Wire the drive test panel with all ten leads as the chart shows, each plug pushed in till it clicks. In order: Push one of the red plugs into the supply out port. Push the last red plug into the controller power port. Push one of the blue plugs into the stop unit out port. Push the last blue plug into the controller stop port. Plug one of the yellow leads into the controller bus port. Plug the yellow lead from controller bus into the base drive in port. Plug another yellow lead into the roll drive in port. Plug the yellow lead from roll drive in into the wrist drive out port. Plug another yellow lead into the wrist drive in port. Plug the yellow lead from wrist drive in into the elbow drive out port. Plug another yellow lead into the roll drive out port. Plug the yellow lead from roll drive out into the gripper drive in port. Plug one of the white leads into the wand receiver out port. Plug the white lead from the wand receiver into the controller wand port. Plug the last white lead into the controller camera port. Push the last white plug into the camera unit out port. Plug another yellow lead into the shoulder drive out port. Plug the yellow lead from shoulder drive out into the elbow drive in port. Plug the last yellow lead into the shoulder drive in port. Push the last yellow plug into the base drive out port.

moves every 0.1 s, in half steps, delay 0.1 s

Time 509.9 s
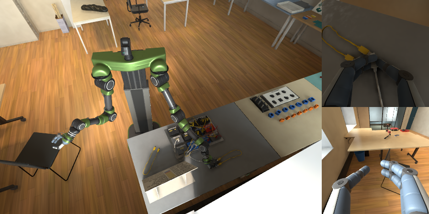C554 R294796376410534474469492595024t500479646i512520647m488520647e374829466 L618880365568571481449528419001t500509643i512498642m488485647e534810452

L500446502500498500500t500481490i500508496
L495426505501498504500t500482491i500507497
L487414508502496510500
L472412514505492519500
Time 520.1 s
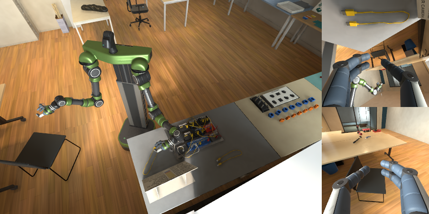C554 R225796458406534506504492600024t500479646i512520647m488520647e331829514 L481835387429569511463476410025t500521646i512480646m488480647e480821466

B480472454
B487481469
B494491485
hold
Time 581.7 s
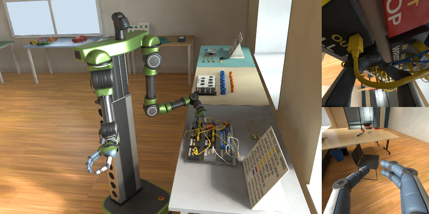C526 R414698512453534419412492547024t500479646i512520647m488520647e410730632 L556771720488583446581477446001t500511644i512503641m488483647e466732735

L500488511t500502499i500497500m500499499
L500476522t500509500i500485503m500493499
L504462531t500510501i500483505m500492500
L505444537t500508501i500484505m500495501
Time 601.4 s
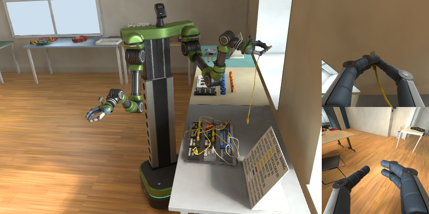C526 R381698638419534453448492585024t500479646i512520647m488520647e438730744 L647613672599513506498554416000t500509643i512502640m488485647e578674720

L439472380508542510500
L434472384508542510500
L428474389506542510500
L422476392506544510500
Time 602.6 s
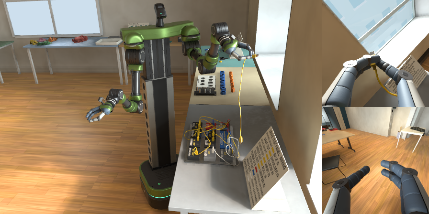C526 R381698638419534453448492585024t500479646i512520647m488520647e438730744 L608607617578533447438556445000t500509643i512502640m488485647e565646710

L375506429506540519500
L376516437506538519500
L379530444506536519500
L385550453503534518500
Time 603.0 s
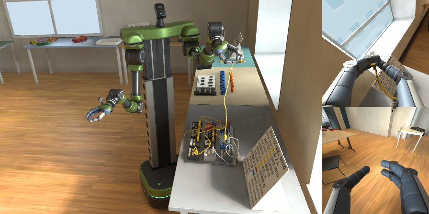C526 R381698638419534453448492585024t500479646i512520647m488520647e438730744 L588608605561542433423551462000t500509643i512502640m488485647e560638709

L392570459503532518500
L399590466502528516500t500483492i500504498m500527486
L406604472504526516500t500489496i500500501m500523489
L409612480504524516500t500495499i500495503m500518492
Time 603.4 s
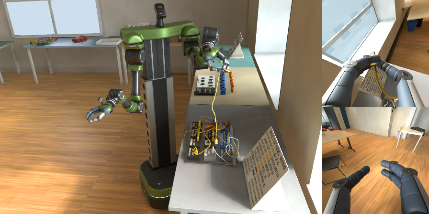C526 R381698638419534453448492585024t500479646i512520647m488520647e438730744 L570618597545549425413544477000t500509643i512502640m488485647e555639708

L413614484504524516500
L422616494506526515500
L432616504509530516500t500492497m500516493
L453616517511534515500
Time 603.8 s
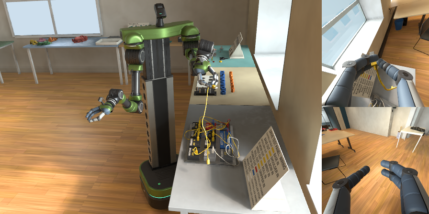C526 R381698638419534453448492585024t500479646i512520647m488520647e438730744 L555636593530554421408537490002t500512645i512498643m488486646e552650709

L472616531513540516500
L488610544513544516500t500490496i500501499m500516493
L497604555514548518500t500487494i500503498m500518492
L503594564510550518500t500484492i500505497m500520490
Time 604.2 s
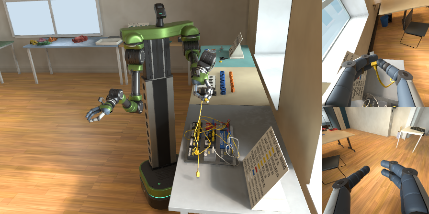C526 R381698638419534453448492585024t500479646i512520647m488520647e438730744 L548655596510561421405529510003t500511645i512498643m488486646e554662711

L504586568505552517500t500482491i500506497m500523489
L504574561498548512500t500480490i500506497m500525488
L503562549492542506500t500479488i500507496m500527486
L500552530485532495500
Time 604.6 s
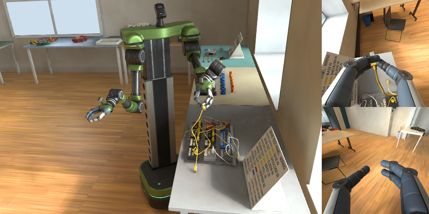C526 R381698638419534453448492585024t500479646i512520647m488520647e438730744 L547669605484563424409520536000t500510644i512502641m488486646e561673716

L497542514479522487500t500481490i500505498m500526487
L498528505482514488500t500488495i500500501m500523490
Lt500494499i500495503m500518493
hold
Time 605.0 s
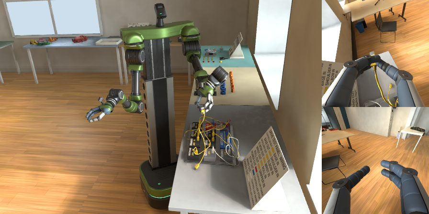C526 R381698638419534453448492585024t500479646i512520647m488520647e438730744 L547676608475557422416528547000t500509644i512502641m488485646e562681719

L502500504499500498500t500493497m500517493
Lt500490496
hold
hold
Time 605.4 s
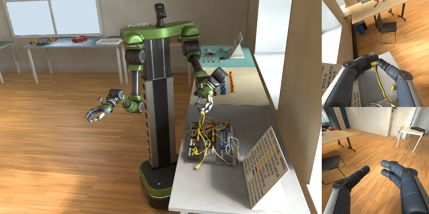C526 R381698638419534453448492585024t500479646i512520647m488520647e438730744 L547677608475556421417530548002t500512645i512498643m488486646e562681720

L499508498490504491500
L496520495480508482500
L495528493472512475500
L491530495470514469500
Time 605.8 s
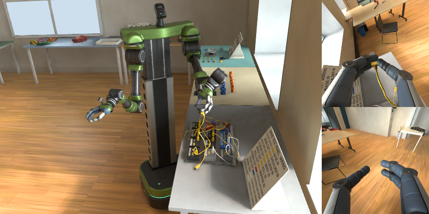C526 R381698638419534453448492585024t500479646i512520647m488520647e438730744 L546679608476553419420537548002t500512645i512498643m488486646e562683720

L492530497469514467500
L491530499469514467500
L490530502469516467500
L489530505471516467500
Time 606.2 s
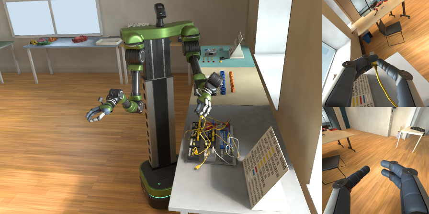C526 R381698638419534453448492585024t500479646i512520647m488520647e438730744 L545684606477543412432557545002t500512645i512498643m488486646e559688723

L488530507472518464500
L489530509472518464500
L488530512474518463500
L486530514474518463500
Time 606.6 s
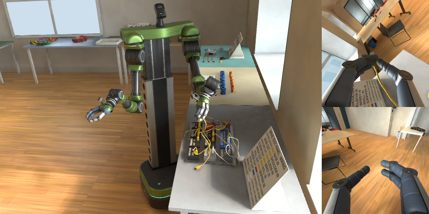C526 R381698638419534453448492585024t500479646i512520647m488520647e438730744 L543689607476533409449576541002t500512645i512498643m488486646e557695727

L485530517475520461500
L484530520475520461500m500515494
L482530520477522460500
L483532522479522459500
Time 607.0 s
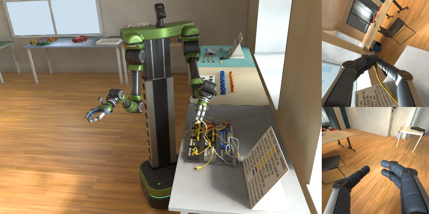C526 R381698638419534453448492585024t500479646i512520647m488520647e438730744 L540693609472526408470589534002t500512645i512498643m488486646e555700731

L484532524479522459500
L483534527480522458500
L482534529480522458500
L483534531482524458500
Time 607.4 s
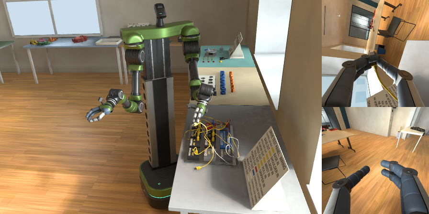C526 R381698638419534453448492585024t500479646i512520647m488520647e438730744 L537699612466522409495597525002t500511645i512498643m488486646e552706736

L483536533482524458500
L486534534483524455500
L485538537485524454500
L486538538485524454500
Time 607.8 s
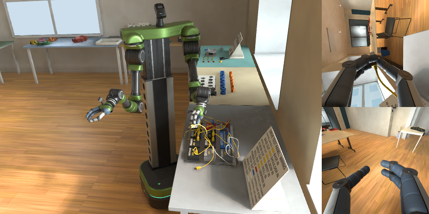C526 R381698638419534453448492585024t500479646i512520647m488520647e438730744 L535704617459523411521597515002t500511645i512498643m488486646e551710741

L487540540488526455500
L488540540488526455500
L491540541489526453500
L492542542489526453500
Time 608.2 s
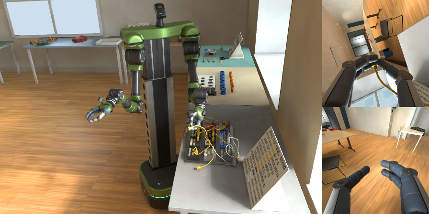C526 R381698638419534453448492585024t500479646i512520647m488520647e438730744 L532711623453527416545589504002t500511645i512498643m488486646e549715747

L494542544491524452500
L495540545493524453500
L498542546494524450500
L500542548494526450500
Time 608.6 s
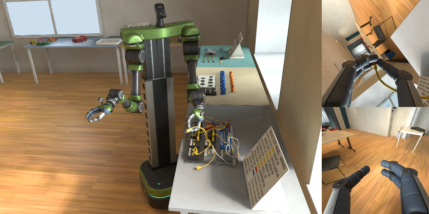C526 R381698638419534453448492585024t500479646i512520647m488520647e438730744 L531718629451536421567574492002t500511645i512498643m488486646e548719753

L503542549494526450500
L506542550497526451500
L508540551496524450500
L511540552498524449500
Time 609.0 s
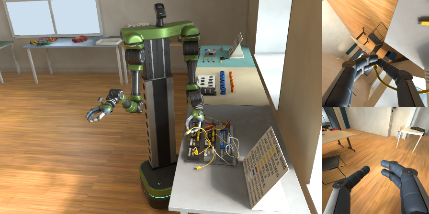C526 R381698638419534453448492585024t500479646i512520647m488520647e438730744 L531725637451548427582553480002t500511645i512498643m488486646e547722760

L515538550500524448500
L517538551502524447500
L520536552502524447500
L522534554502524447500t500489495m500514494
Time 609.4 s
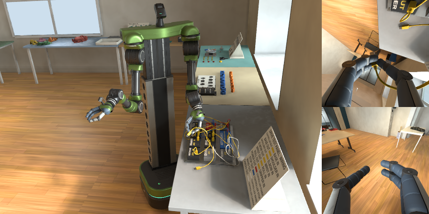C526 R381698638419534453448492585024t500479646i512520647m488520647e438730744 L534732644457561433590529468002t500511645i512498643m488486646e546726766

L527532554504522446500
L529530553504522446500
L531526552505520446500
L532528550506520448500
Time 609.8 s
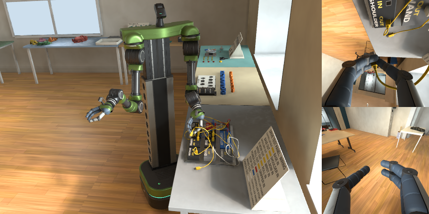C526 R381698638419534453448492585024t500479646i512520647m488520647e438730744 L538737652469573439590503457002t500511645i512498643m488485647e546728773

L531536543507516454500
L528550536505514461500
L521570524504510472500
L513582516501506482500
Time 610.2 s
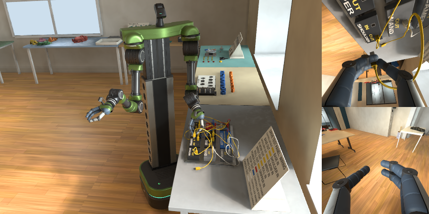C526 R381698638419534453448492585024t500479646i512520647m488520647e438730744 L543744659483581444584483449002t500510645i512498643m488485647e545730780

L508568508
hold
hold
hold
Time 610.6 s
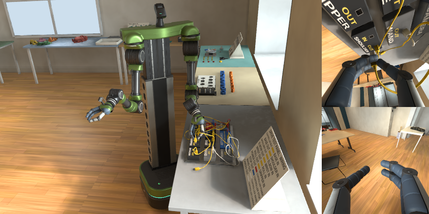C526 R381698638419534453448492585024t500479646i512520647m488520647e438730744 L544753660486582445582478447002t500510645i512498643m488485647e546731784

hold
hold
L500526504
L500550506
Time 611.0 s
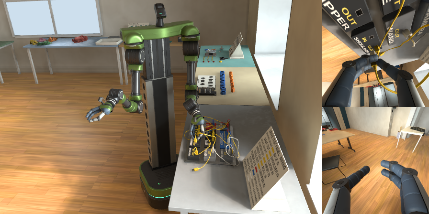C526 R381698638419534453448492585024t500479646i512520647m488520647e438730744 L544754660486582445582478447002t500510645i512498643m488485647e546731784

L499562507500502500500
L500550506
L500530506
hold
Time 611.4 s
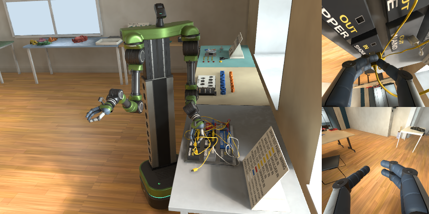C526 R381698638419534453448492585024t500479646i512520647m488520647e438730744 L544762660486582445582478447002t500510645i512498643m488485647e546731786

hold
hold
hold
hold
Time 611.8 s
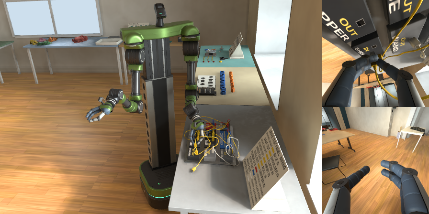C526 R381698638419534453448492585024t500479646i512520647m488520647e438730744 L544763661486582445582478447002t500510645i512498643m488485647e546731787

hold
L503500503
L507504506500498500500
L511508511502496499500
L514510514501494497500
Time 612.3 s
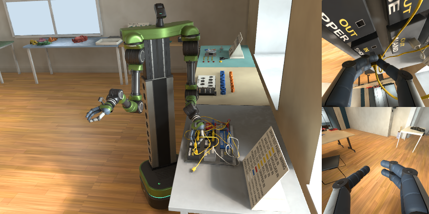C526 R381698638419534453448492585024t500479646i512520647m488520647e438730744 L544764661486582445582478447002t500510645i512498643m488485647e546731787

L514508514
L514508512499496498500
L509506505
L504506498500498500500
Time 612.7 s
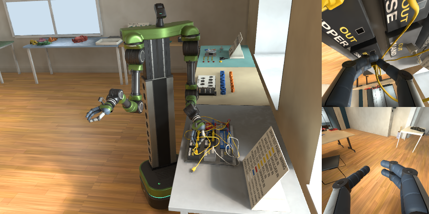C526 R381698638419534453448492585024t500479646i512520647m488520647e438730744 L546766663489583445583477449002t500510645i512498643m488485647e546732788

L500506496
L497506493
L497506493
L498506494
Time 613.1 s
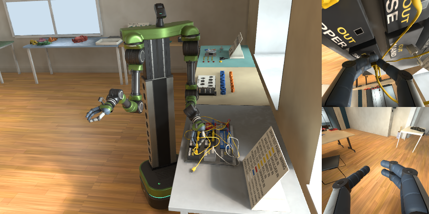C526 R381698638419534453448492585024t500479646i512520647m488520647e438730744 L546767662489583445583478450002t500510645i512498643m488485647e546732787

hold
L499504503
L500504504
hold
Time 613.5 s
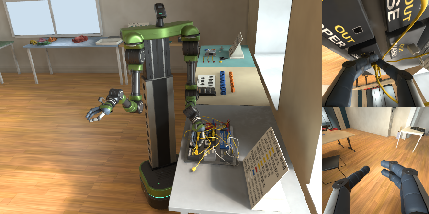C526 R381698638419534453448492585024t500479646i512520647m488520647e438730744 L546767661489583445583477450002t500510645i512498643m488485647e546731787

L502504504
Li500501499m500517493
Lt500487494i500503498m500519492
Lt500484492i500505497m500521491
Lt500482491i500506497m500523490
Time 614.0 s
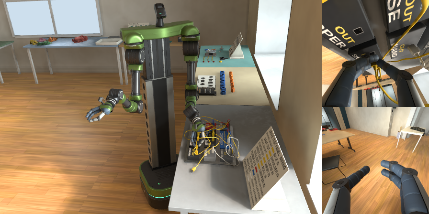C526 R381698638419534453448492585024t500479646i512520647m488520647e438730744 L546768661489583445583477450001t500510645i512499642m488485646e546731787

Lt500480489i500507496m500525488
Lt500478488i500508496m500527487
L501512502500502500500
L503520501500506500500
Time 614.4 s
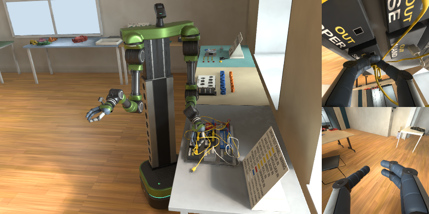C526 R381698638419534453448492585024t500479646i512520647m488520647e438730744 L546768661489583445583477449000t500509644i512502641m488485647e546731787

L503528501500508500500
L503530503500508500500
L503528503
L503528503
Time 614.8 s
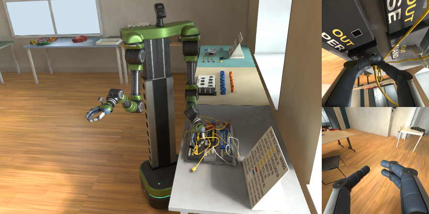C526 R381698639419534453448492585024t500479646i512520647m488520647e438730744 L546769661487582444581477447000t500509643i512503641m488485646e546731787

hold
hold
L501520502t500477487m500525490
L501522502
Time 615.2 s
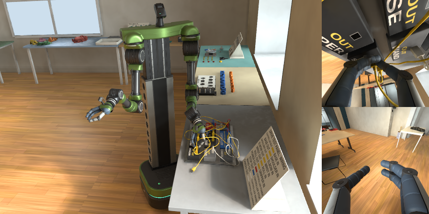C526 R381698639419534453448492585024t500479646i512520647m488520647e438730744 L546771661486582444581477446000t500509643i512503641m488485646e547731788

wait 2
L501516502t500483491i500504498m500519493
L498510501t500494497i500502499m500507498
L498510501504500498500t500501500i500499500m500499500
R503500501 L499508503
R511504500502500499500 L500498504t500501500i500498500m500499500
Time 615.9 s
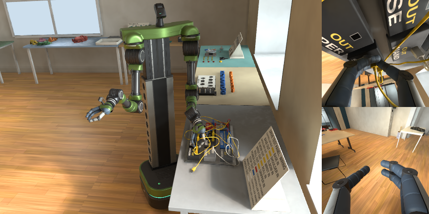C526 R381698638419534453448492585024t500479646i512520647m488520647e438730744 L546771661486582445581477446000t500510643i512502641m488484647e547732787

R523512499504500498500 L500486511t500502500i500497500m500498500
R545528494507500495500 L502474521t500507501i500487503m500494500
R567544489510500494500 L506464530t500510501i500484504
R592560481515500489500 L508448534t500509501i500485504m500498499
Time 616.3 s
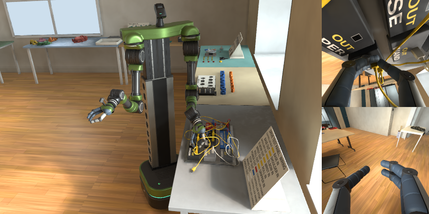C526 R384700638419536454448491585024t500479646i512520647m488520647e439731744 L546771662486583445581477446007t500514644i512498641m488481647e547732788

R607570477519500488500 L510434535t500504501i500489503m500501499
R619576474521500487500 L508414529m500502500
R621580473521500487500 L507400521499498503500
R623582472520502485500 L508396510496492510500i500498501
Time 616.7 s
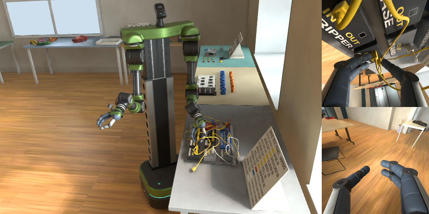C526 R399710634421544458447486584024t500479646i512520647m488520647e442731744 L547761667487582445581477446024t500521645i512482646m488479646e547732792

R621582473520502485500 L514400498490486517500
R623582472520502485500 L523414488484478528500
R623582472520502485500 L534426482479472537500
R623582472519502483500 L542438476475466543500
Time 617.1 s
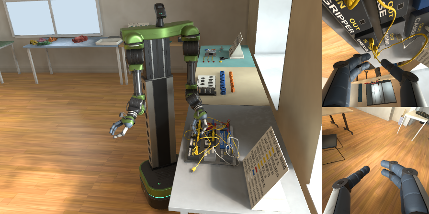C526 R418724629424554464447481583024t500479646i512520647m488520647e446730741 L549746667484579441586481452024t500521645i512480646m488480647e547732791

R623582472519502483500 L550444475472462546500
R621580473519504483500 L555446475471460549500
R619580474519504483500 L562444476469460550500
R612576477517504484500 L565444479467460551500
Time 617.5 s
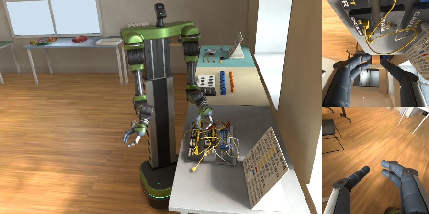C526 R437737625429564471447477581024t500479646i512520647m488520647e451728734 L556736662479565427596498471024t500521645i512480646m488480647e548732789

R599566478516504487500 L571442483466458549500
R577550483512502488500 L574442486466458549500
R556536489 L579440491465458547500
R531520496504500494500 L582440494465460547500
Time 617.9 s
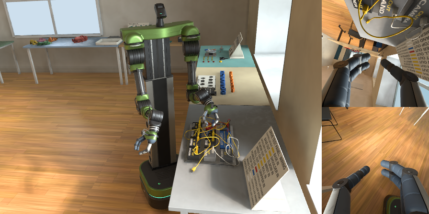C526 R454748621433571479447473580024t500479646i512520647m488520647e456724727 L567727659482545413597521491024t500521645i512480646m488480647e549732788

L584438499464460548500
L588438504463460546500
R501500502 L591440510463460546500
L594442513463460546500
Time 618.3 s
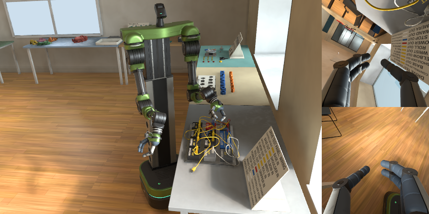C526 R458751620434573481446473580024t500479646i512520647m488520647e457723725 L580717658493524403589546505024t500521645i512480646m488480647e551732788

L596444518463460546500
L599446524460460545500
L599448530460460545500
L600448536459460543500
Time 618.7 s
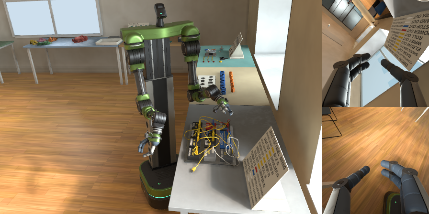C526 R458751620435573481446473580024t500479646i512520647m488520647e457723725 L595708660511504401573568511024t500521645i512480646m488480647e553731787

L599450541459462543500
L602454546459462543500
L601456551459462543500
L599460556457462542500
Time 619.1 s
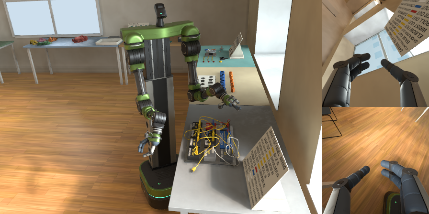C526 R458751620435573481446473580024t500479646i512520647m488520647e457723725 L612700665532488406552585507024t500521645i512480646m488480647e554731787

L599462560457462542500
L597466566456462540500
L594468569456462540500
L592474574456462540500
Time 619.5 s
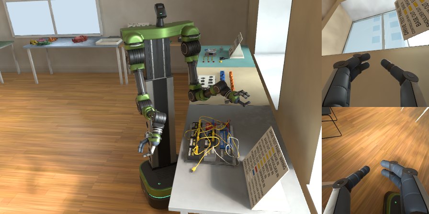C526 R458751620435573481446473580024t500479646i512520647m488520647e457723725 L628694674554478419531595495024t500521645i512480646m488480647e556731787

L589476578456462540500
L588482580455462538500
L584484582453462539500
L579490584453464537500
